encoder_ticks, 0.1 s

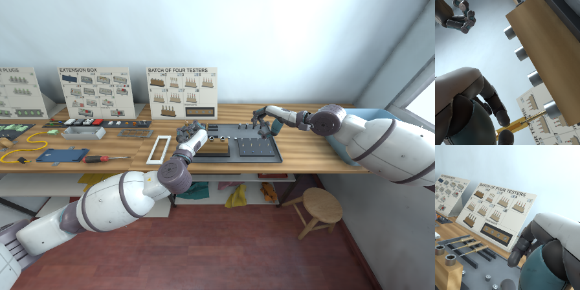R joints 78 64 -54 114 78 -31 20, 728 -170 143, 14 52 -84, 84 39 38, 10, tips 24 37 133, 26 80 135, 8 54 93. L joints 64 45 -60 130 -39 -61 -5, 722 127 174, 88 47 4, -47 87 -13, 0, tips 25 -43 133, 28 -71 136, 9 -55 79. Torso joints 392. Base. Head 0 45. Camera 231 0 545, 71 0 -71, 0 -100 0
2941,2776,1439,3350,2935,1695,2275,10,24,37,133,26,80,135,8,54,93,2782,2559,1365,3523,1606,1353,1993,0,25,-43,133,28,-71,136,9,-55,79,392,0,0,2048,2048,2560

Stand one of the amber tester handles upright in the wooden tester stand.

2940,2776,1439,3350,2935,1695,2275,10,24,37,133,26,80,135,8,54,92,2776,2559,1364,3518,1597,1357,1999,0,26,-51,130,29,-63,131,9,-55,79,392,0,0,2048,2048,2560
